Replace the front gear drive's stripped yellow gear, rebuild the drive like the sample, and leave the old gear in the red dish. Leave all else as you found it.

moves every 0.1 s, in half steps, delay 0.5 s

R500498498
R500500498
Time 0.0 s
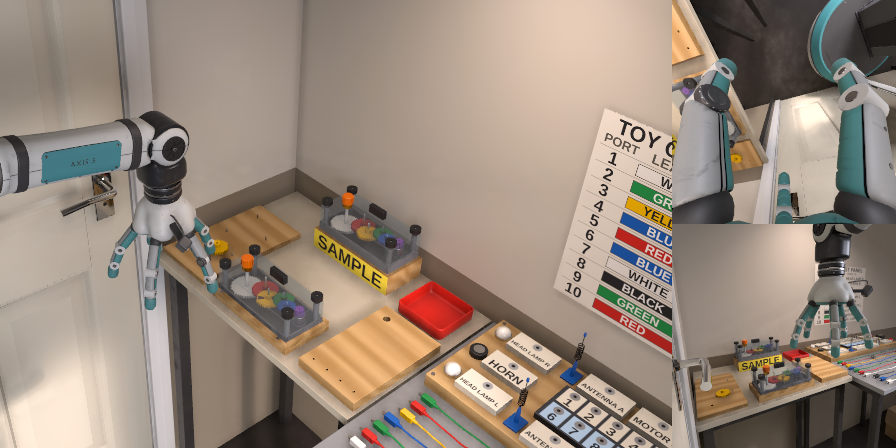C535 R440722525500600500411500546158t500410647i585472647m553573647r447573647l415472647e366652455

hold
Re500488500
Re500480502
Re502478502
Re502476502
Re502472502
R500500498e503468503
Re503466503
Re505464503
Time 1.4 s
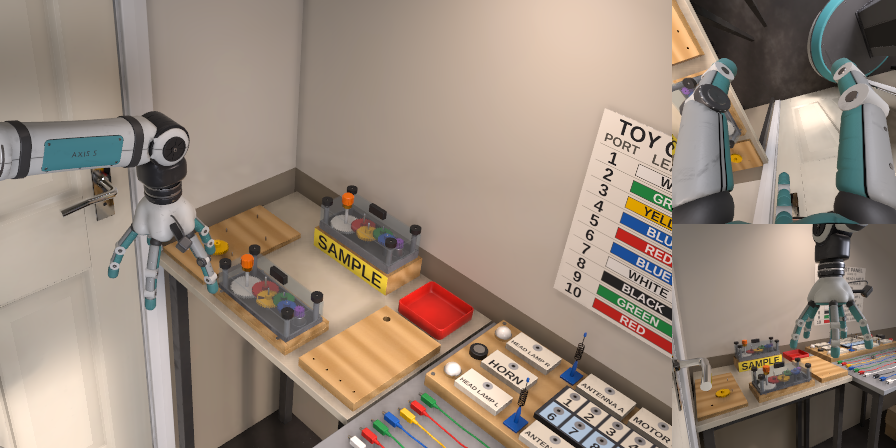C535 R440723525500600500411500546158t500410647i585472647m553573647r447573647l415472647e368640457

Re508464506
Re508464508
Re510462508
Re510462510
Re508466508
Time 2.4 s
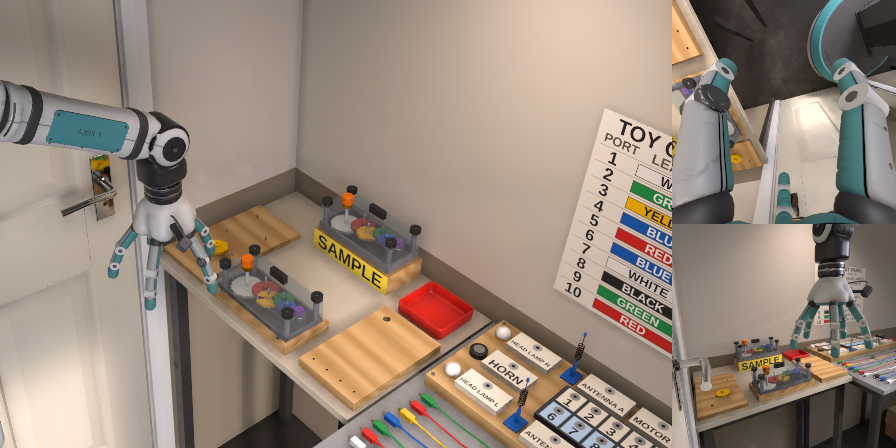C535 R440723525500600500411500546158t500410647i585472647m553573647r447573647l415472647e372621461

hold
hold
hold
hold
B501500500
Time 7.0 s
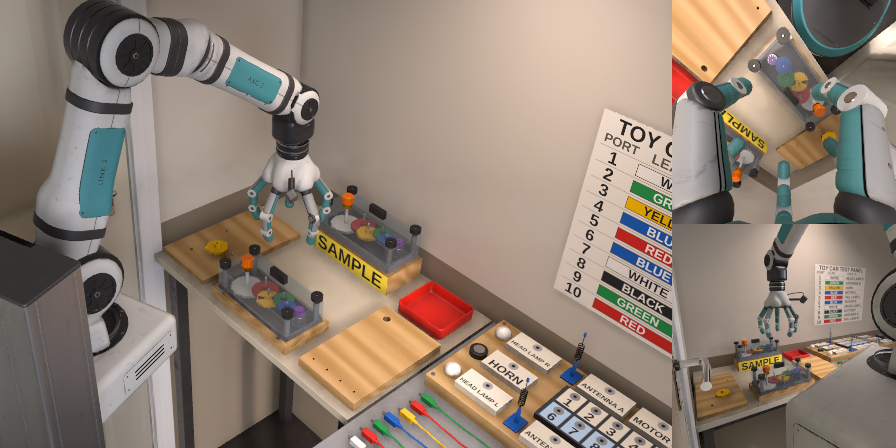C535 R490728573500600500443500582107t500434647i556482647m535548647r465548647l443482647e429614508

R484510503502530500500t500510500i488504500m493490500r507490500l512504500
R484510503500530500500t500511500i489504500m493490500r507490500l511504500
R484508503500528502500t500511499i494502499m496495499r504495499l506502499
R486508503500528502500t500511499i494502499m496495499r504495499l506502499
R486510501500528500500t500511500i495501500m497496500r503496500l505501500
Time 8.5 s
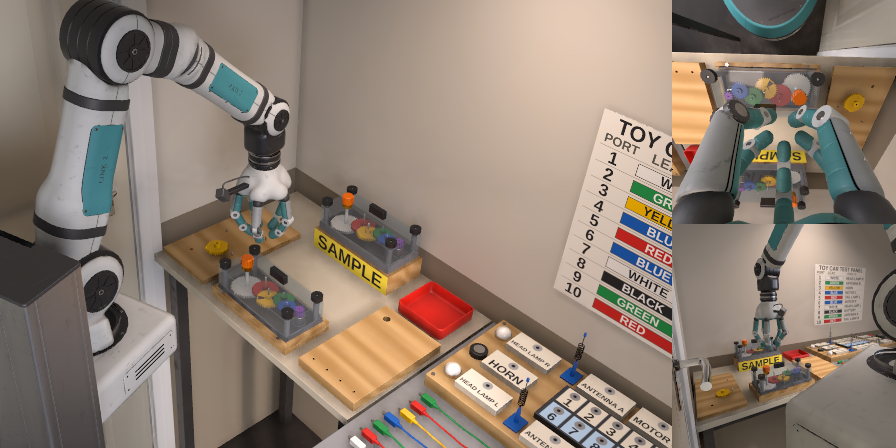C535 R477737577500600500523500597034t500473646i523492646m514519646r486519646l477492646e428615511

R490514502500530500500
R490514500502530500500
R490514500502528500500
R492514500500528502500
R494516499500528502500
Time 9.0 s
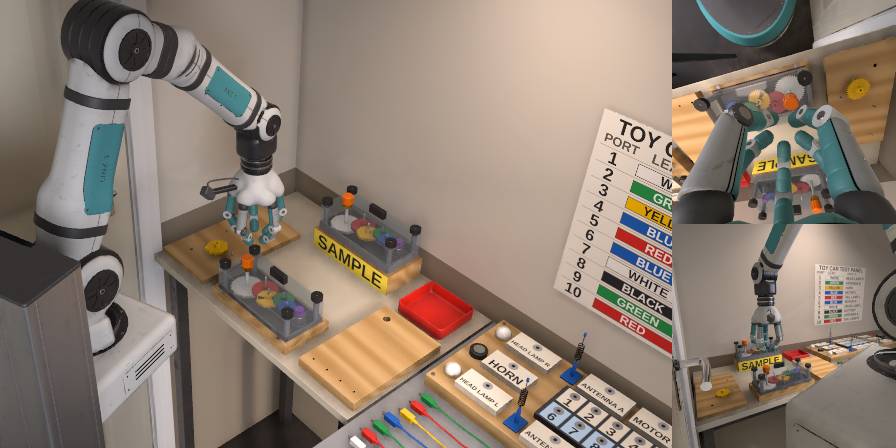C535 R474741578500600499549500587034t500475647i523492646m515520646r485520646l477492646e428615513

R496516499500528500500
R496516499500524500500
R496516499500518500500
R498516498502510500500
R500510498502504500500
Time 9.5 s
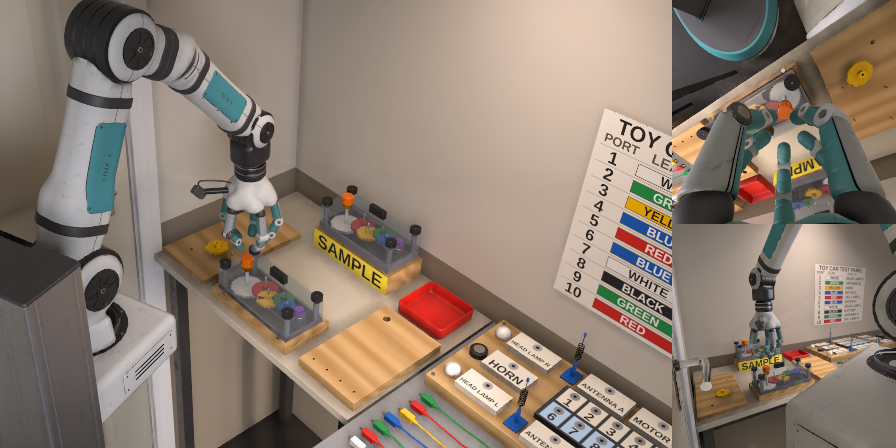C535 R471745579500600499571501570036t500474647i524492646m515521646r485521646l476492646e429616515

hold
hold
R502498498500500500500
hold
hold
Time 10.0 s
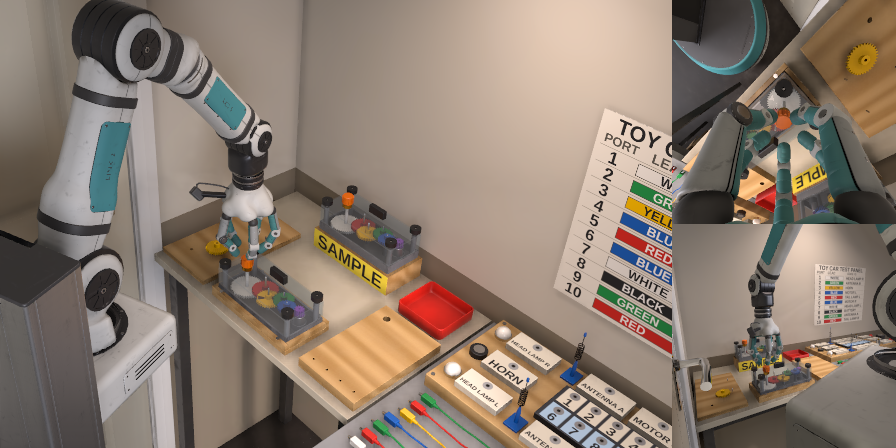C535 R470750579500600500582500557036t500474647i524492646m515521646r485521646l476492646e430617518

hold
hold
R499496496
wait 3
R501512496
R499528496
R499532496
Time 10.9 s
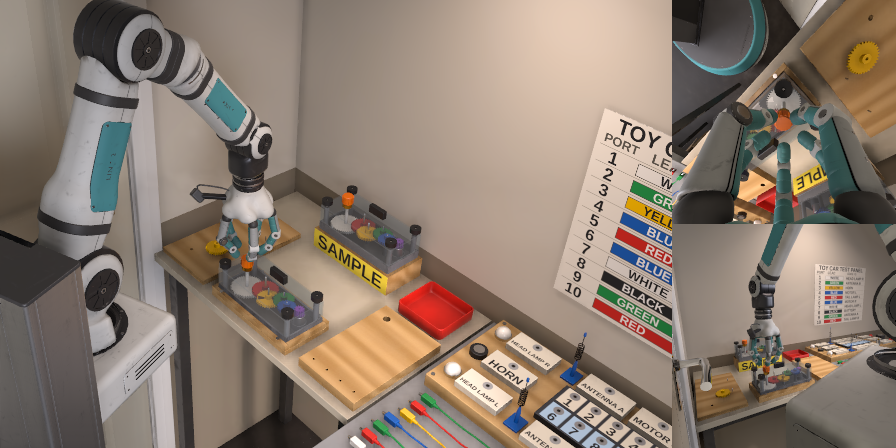C535 R470750579500600500582500557036t500474647i524492646m515521646r485521646l476492646e430617517

R499528496
R502514498
hold
R500498498
hold
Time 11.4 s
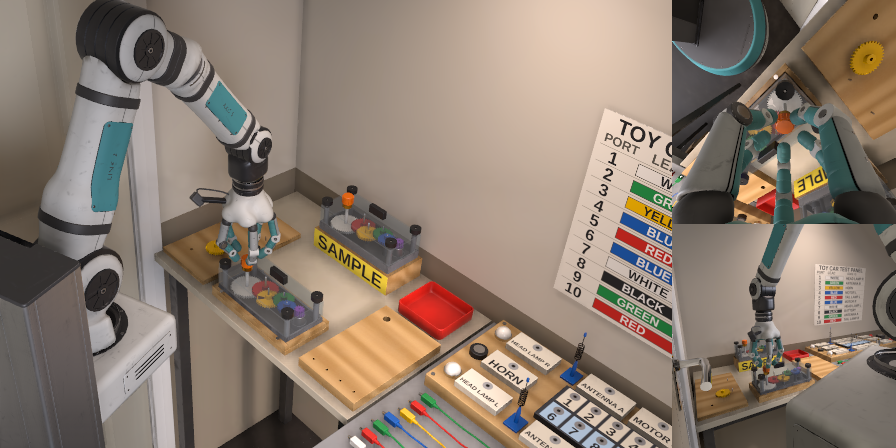C535 R470754579500600500582500557036t500474647i524492646m515521646r485521646l476492646e432619520

hold
hold
hold
Rt500504500i497501500m498498500r502498500l503501500
R502500500t500507500i494502500m496495500r504495500l506502500
Rt500510500i491503500m494492500r506492500l509503500
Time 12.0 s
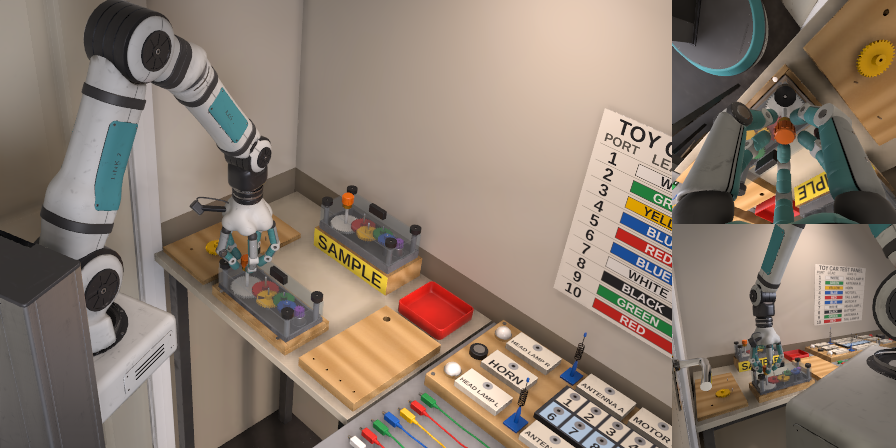C535 R470757579500600500582500557036t500474647i524492646m515521646r485521646l476492646e433619521

Rt500505500i490503500m494491500r506491500l510503500
Rt500505500i495502500m497496500r503496500l505502500
Rt500504498i495502497m497496497r503496497l505502497
Rt500513493i484506490m490487490r510487490l516506490
Rt500520488i474508482m484478482r516478482l525508482
R500498498t500521486i472509479m483476479r518476479l528509479
Rt500520487l527509480
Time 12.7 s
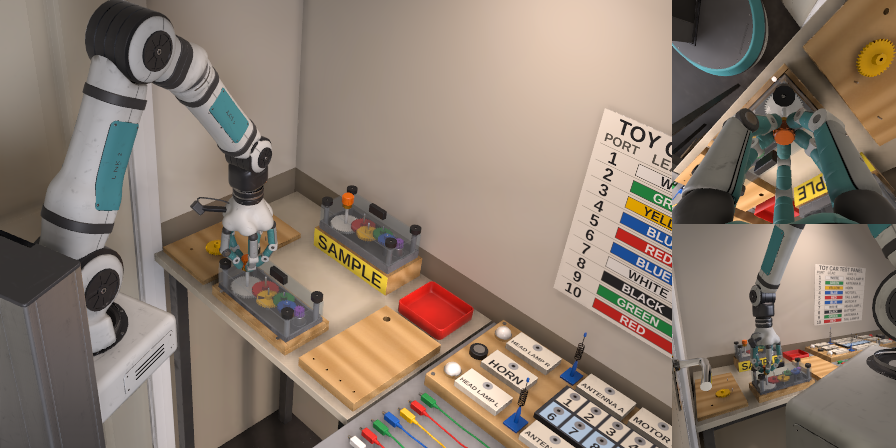C535 R470757579500600500582500557021t500482647i517494648m511515648r489515648l483494648e433619522

R498498498m483477480r517477481
R498498500i472507480l526508481
R496498501
hold
R498498500r519478480
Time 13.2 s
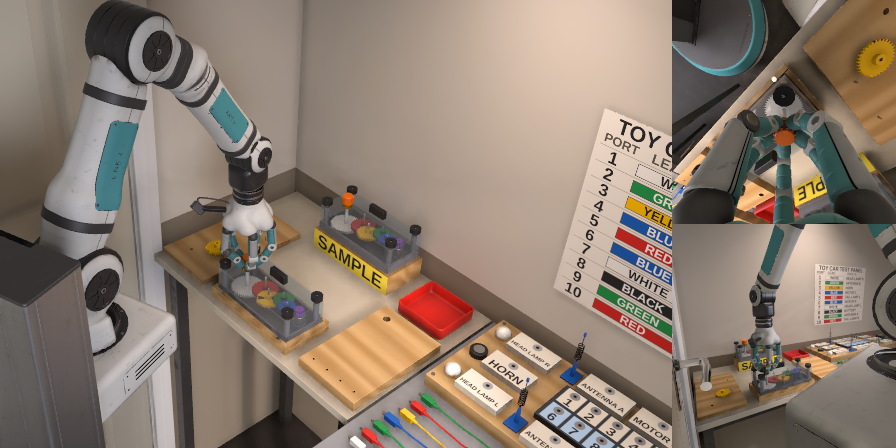C535 R470758579500600500582500557017t500484646i516496646m510514646r490513646l485495646e433619522

hold
hold
hold
hold
R498496500
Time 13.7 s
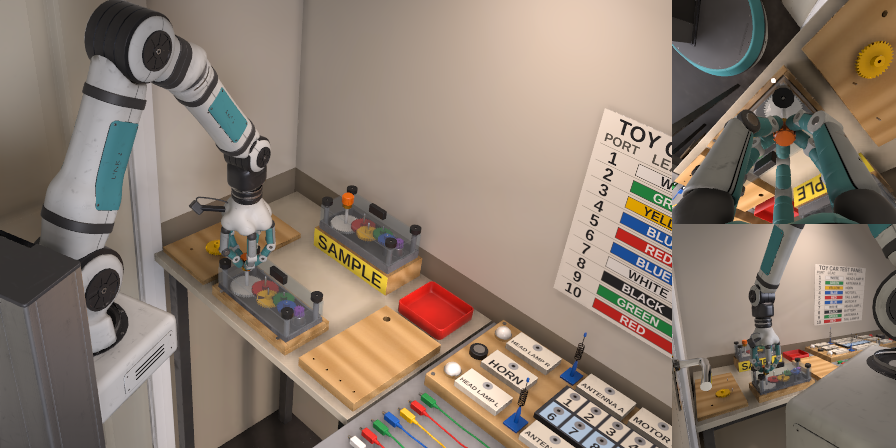C535 R470758579500600500582500557017t500484646i516496646m510514646r489513646l485495646e433619522

R498494500i472506480r519479480
R496492501
R496490501
R498490500
R498490500
R498488500
R496490501
hold
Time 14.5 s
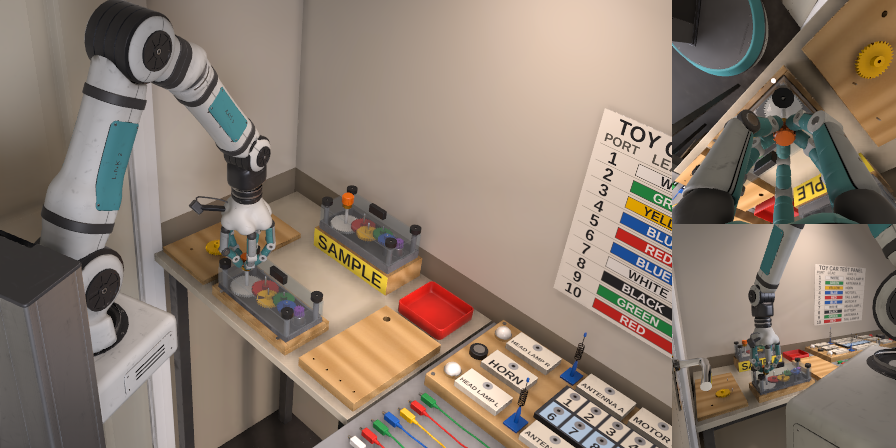C535 R470757579500600499582500557017t500484646i516495646m510514646r490514646l485495646e432619522

R498496502
Ri472506480r518479481
hold
R500498500
R500486500
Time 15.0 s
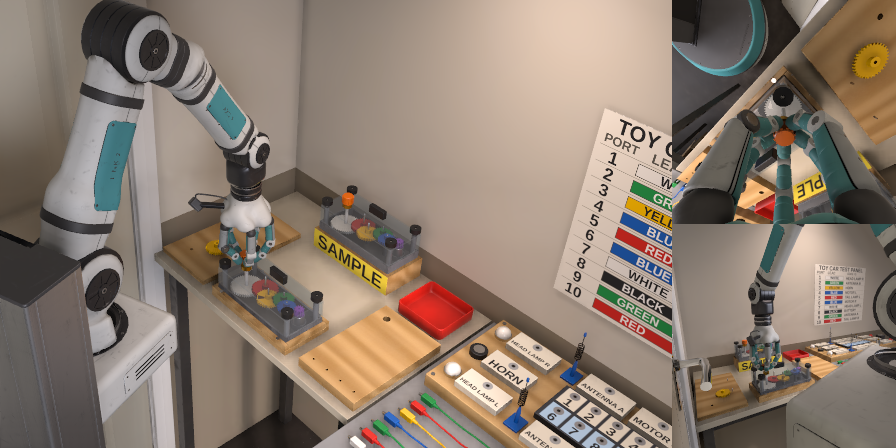C535 R469755579500600499582500557017t500484646i516495646m510514646r490514646l485495646e432619521

R503474505500502500500
R517472523500506500500
R534480542500512500500m482478481r516478482l525508482
R546498559500518500500
R552516568500520500500
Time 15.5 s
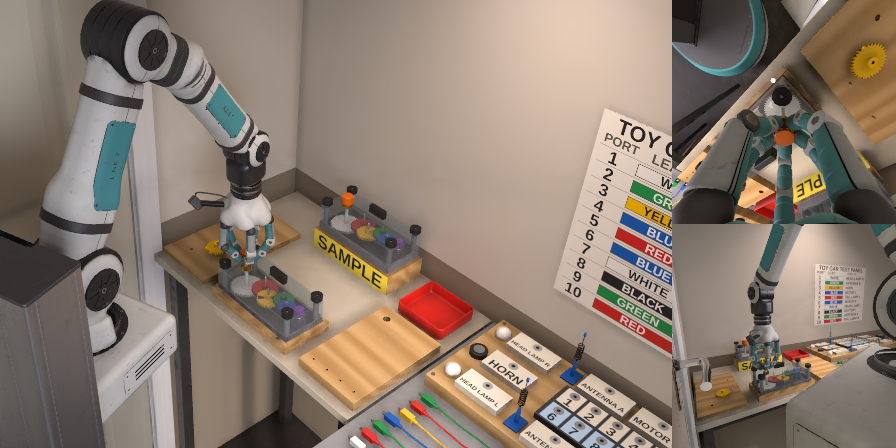C535 R469754580500600500582500557017t500484646i516495646m510514646r491515646l485495646e431618520

R554534568502522500500
R548550561502522500500
R538568549502522500500
R529580537502522500500m482478480r515477482
R517576521502518500500
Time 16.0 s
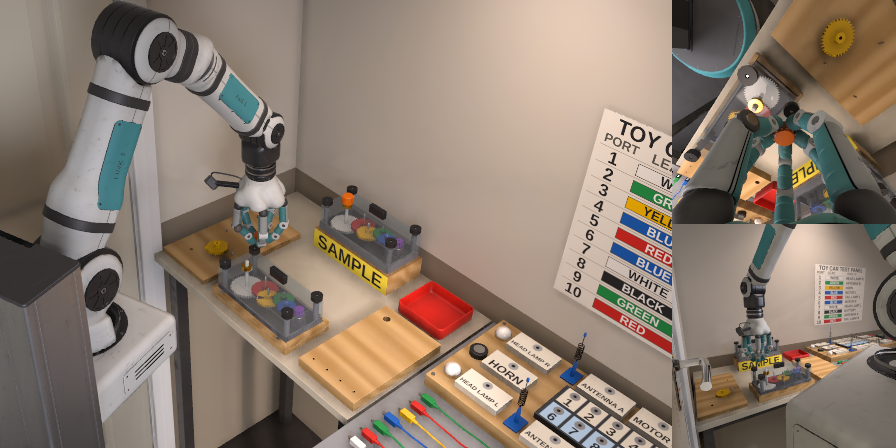C535 R479752593500600499589500546017t500484646i516495646m510514646r491515646l485495646e437623528

R508566508502514500500
R502550502502508498500
R500534500
R500516500
Rr518480482
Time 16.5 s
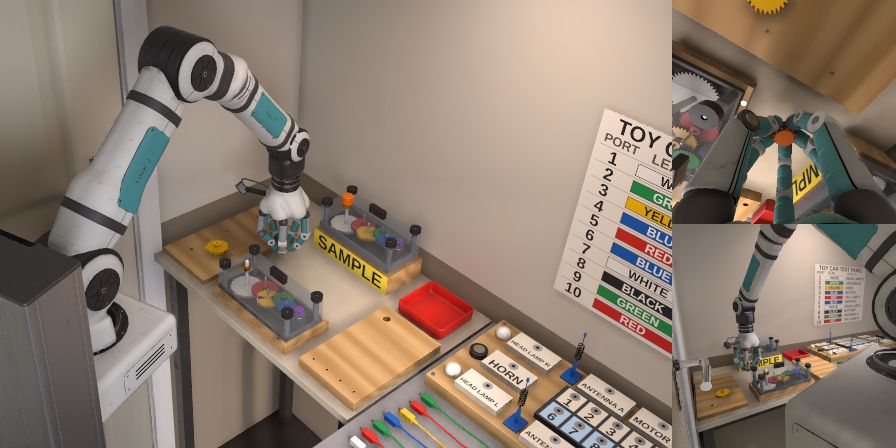C535 R488769606499600499596501529017t500484646i516495646m510514646r491514646l485495646e446636541

hold
hold
Rt500515491i478504486m486483486r514484488l520506487
Rt500505497i492501496m495494496r505494496l507502496
Rt500499500i500501500m500501500r499500500l499500500
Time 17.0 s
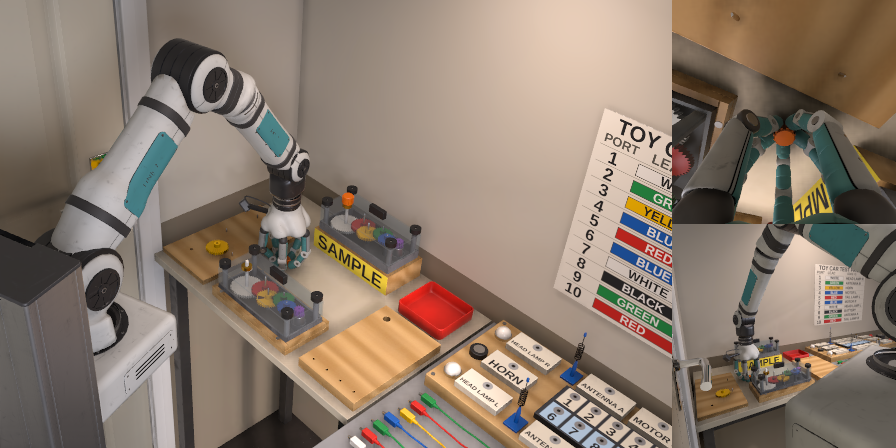C535 R489779607500600500597500524017t500484646i516495646m510514646r489513646l485495646e450643547

Ri501500500
Rm500500499r499500500
Rt500500499m500500499r500500499l500500499
Rt500497499i502499499m502502499r499502499l498499499
Rt500493500i506497500m504505500r497505500l494498500
Rt500493500i507497499r496506500l493498500
Rt500496501i504498501m502503501r498504501l495499501
Rr499501501l498500501
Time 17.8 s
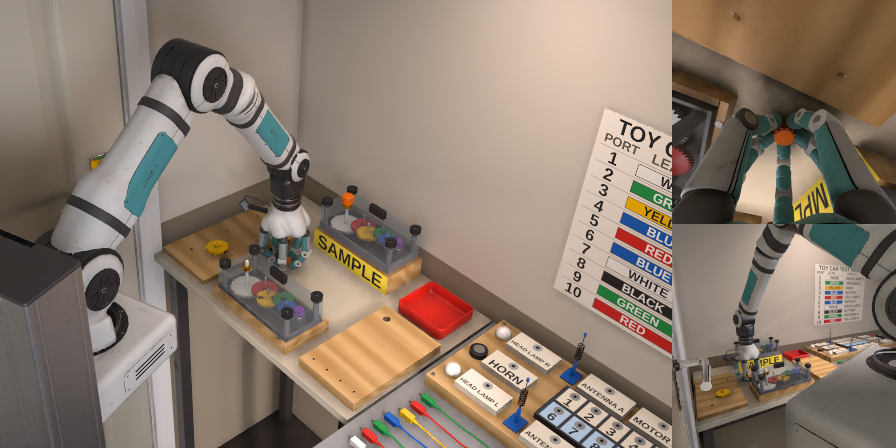C535 R489779607500600500597500524022t500482647i518495647m511516646r488515646l483494646e449643547

hold
hold
hold
hold
R500498498
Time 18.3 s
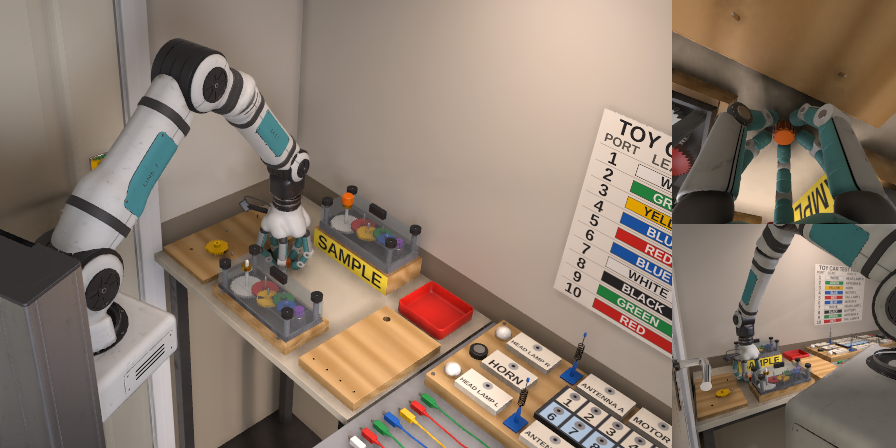C535 R489779607500600500597500524034t500475646i524492646m515520646r485520646l477492646e449643547

R500494498
R500478498
R499460496500506500500
R499446494500538500500
R497442495500572500500
R492444492500590502500
R487448489500598502500
R483452481500600500500
R479456478500600500500
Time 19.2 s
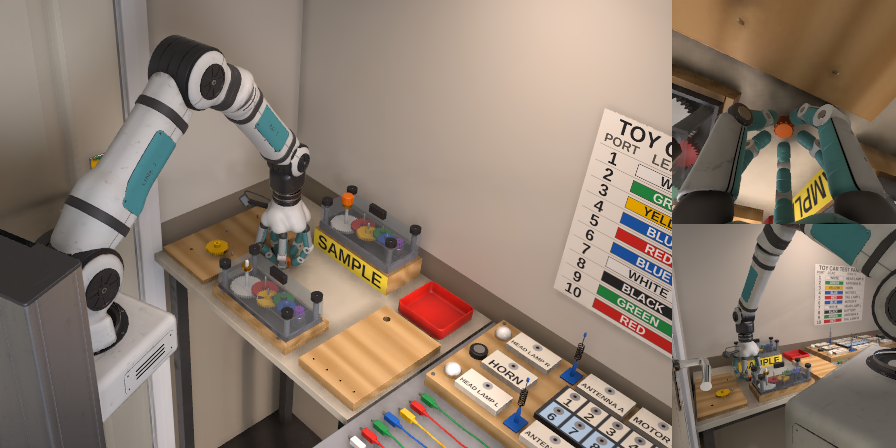C535 R488773607500600500598500518034t500475647i524492647m515520647r485520647l476492647e447639544

R473460473500600500500
R469468470500600500500
R466478467500602500500
R463486463500602502500
R466500467500588502500
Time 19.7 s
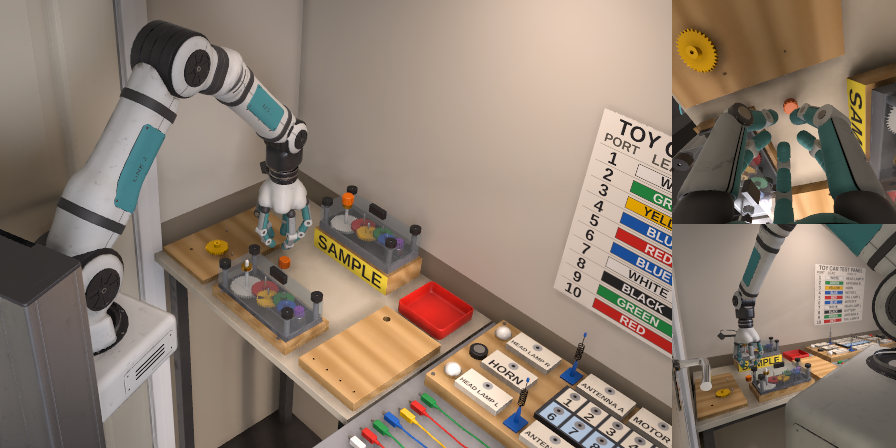C535 R486760604500600500582500443034t500475647i524492647m515520647r485520647l476492647e443632538

R473516473498568500500
R483528481498542500500
R492534492
R497526497
hold
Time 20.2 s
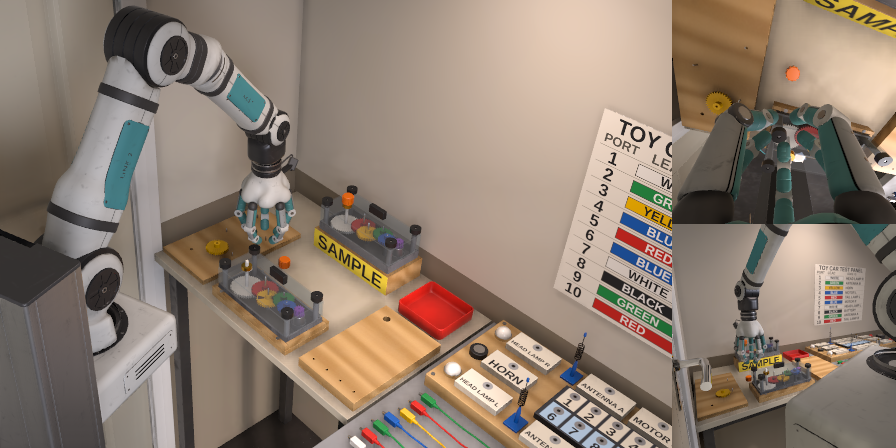C535 R476753595500600501491501400034t500475647i524492647m515520647r485520647l476493647e435623528

hold
Rt500501500i499500500r501499500l501500500
Rt500504500i496502500m498497500r503497500l504501500
R502500498500496500500t500506500i495502500m497496500r504496500l505502500
R502500498500492500500t500506500i494502500m497496500r504495500l506502500
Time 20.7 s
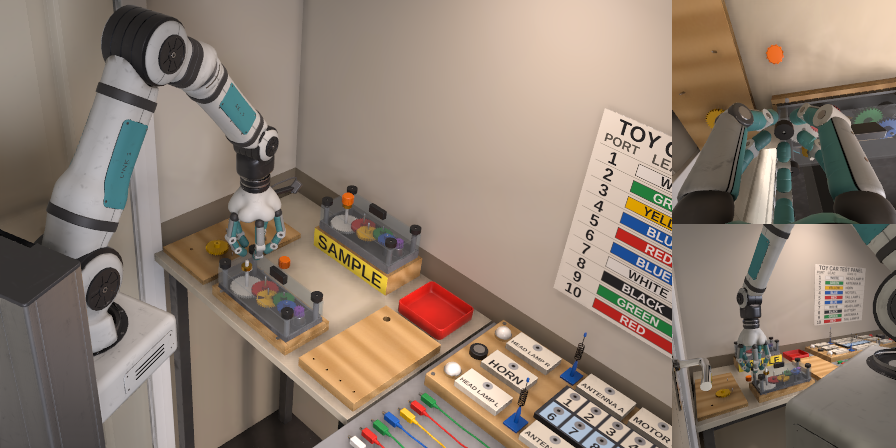C535 R473760592500600500466500406034t500475647i524492647m515520647r485520647l476492647e436624530

R502500498500492500500t500506500i494502500m497496500r503495500l506502500
R502500498500488500500t500502499i497501499r501498499l502501499
R499500496500478500500t500504498i494502497m497496498r503495497l505501497
R499500496500446500500t500507496i490503494m495493495r507491494l510503494
R500500498502416500500t500510494i486504491m493489492r510488491l514505491
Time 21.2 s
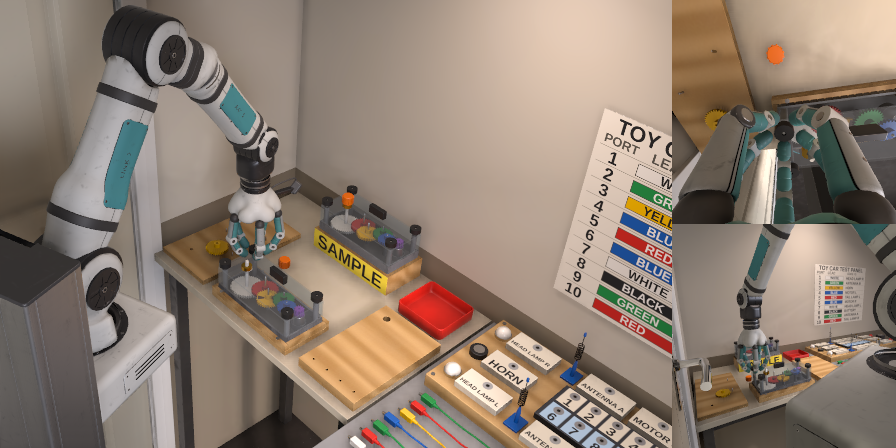C535 R473760592500600500467500405028t500478647i521493647m513518647r487518647l479493647e436625531

R502498498502402500500t500510494i486503492
R502498498500400500500i486503492
R500498498500398500500m493491494r510490492l513504493
R500496498500398500500r510490493
R502496498500400500500
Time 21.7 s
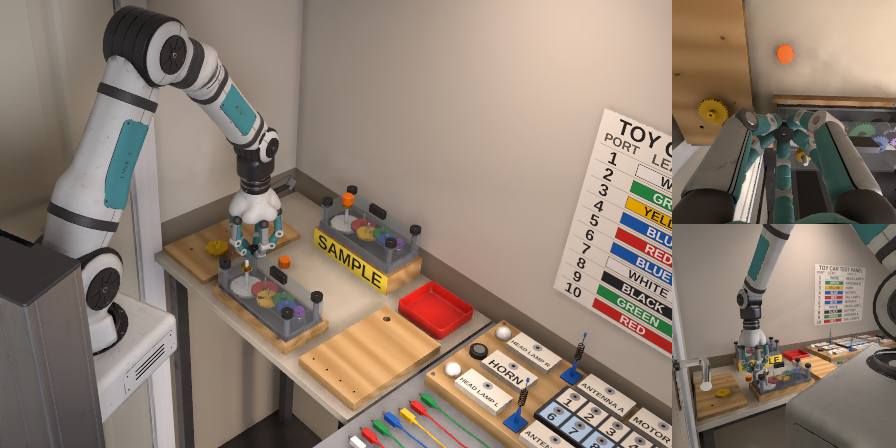C535 R473760592500600500500500400019t500482647i517495647m510514646r489514646l483494646e436625531

R502496498500400500500
R500496498500398500500
R500498498500398500500
R502498498500400500500
R502496498500400500500
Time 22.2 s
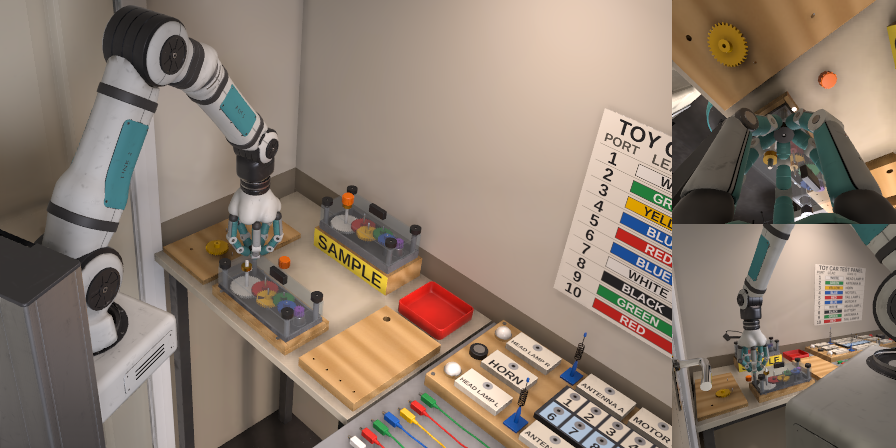C535 R473760592500600500582500443019t500483646i517494646m510514645r489514646l484495646e436625531

R500496498500400500500
R500496498500398500500
R500496498500398500500
R502496498500400500500
R502496498500400500500
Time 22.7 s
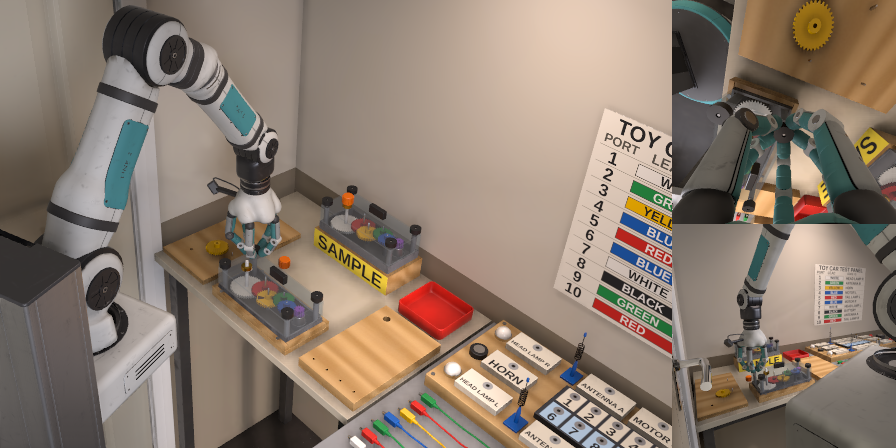C535 R473760592500600500597500526019t500483646i517494646m510514645r489514646l484495646e436625531

R500498498498400500500
R500498498500398500500i487504492r511489492
R500496498500398500500
R500496498500400500500
R500496498500400500500
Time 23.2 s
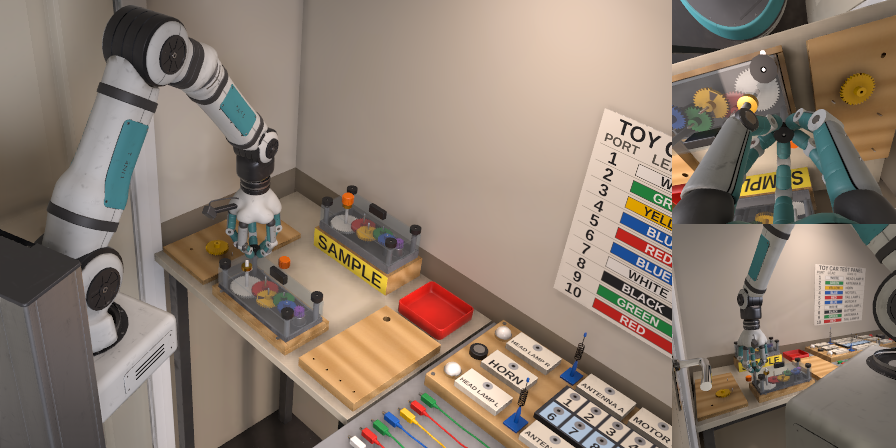C535 R473760592500600500524500597019t500483646i517494646m510514645r489514646l484495646e436624530

R502496498500400500500
R502496498500398500500
R500498498500398500500
R500498498500400500500
R500496498500400500500
